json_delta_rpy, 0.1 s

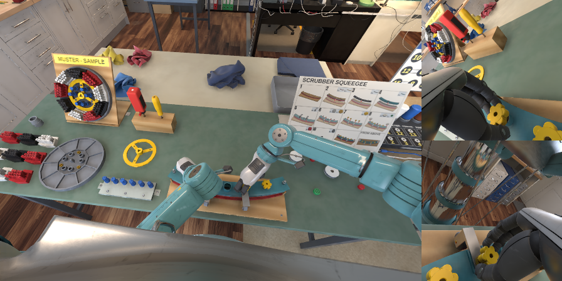R 332 -86 92, -2 3 -100, -70 71 4, 26, tips 15 27 124, 24 67 125, 6 69 125. L 339 120 92, 2 2 -100, -67 -75 -3, 27, tips 15 -23 125, 24 -66 126, 6 -64 126. Base. Camera 96 10 682, 57 8 -82, 14 -99 0

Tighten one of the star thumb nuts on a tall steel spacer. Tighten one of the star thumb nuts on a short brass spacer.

{"right": {"position": {"x": 0.0, "y": -0.4, "z": -0.2}, "grip": 0.06}, "left": {"position": {"x": -0.6, "y": 0.8, "z": 0.1}, "grip": 0.14, "thumb": {"thumb_x": 1.2, "thumb_y": -9.2, "thumb_z": -2.0}, "index": {"index_x": -0.9, "index_y": 5.1, "index_z": -1.8}, "middle": {"middle_x": 0.0, "middle_y": 4.3, "middle_z": -0.9}}}
